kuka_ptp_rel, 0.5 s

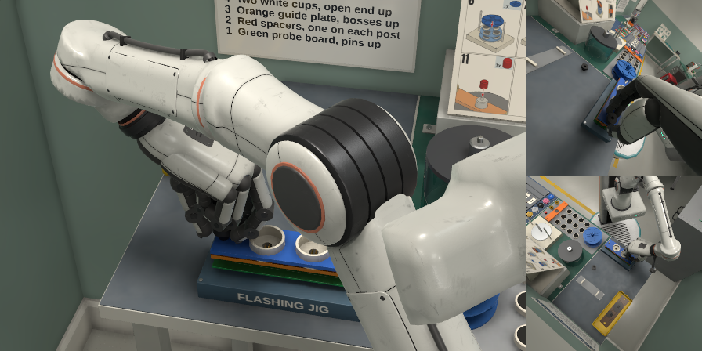R joints 2 31 76 -69 128 95, 589 -120 96, 0 0 -100, -78 -62 0, 23, tips 14 44 176, 35 87 178, 10 89 178, -14 61 79, -31 60 72. Torso joints 366. Base. Camera -105 412 892, 58 -51 -63, -68 -74 -3

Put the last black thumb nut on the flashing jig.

PTP_REL {A1 0.05, A2 -0.49, A3 -1.47, A4 -2.11, A5 2.97, A6 -2.77}
GRIP(31.6)
SET_thumb({thumb_x 6.9, thumb_y -3.3, thumb_z -0.1})
SET_index({index_x -1.0, index_y 5.7, index_z 0.0})
SET_middle({middle_x -1.0, middle_y 1.7, middle_z -0.1})
SET_ring({ring_x 0.2, ring_y -3.2, ring_z 11.2})
SET_little({little_x -0.7, little_y -2.1, little_z 8.0})
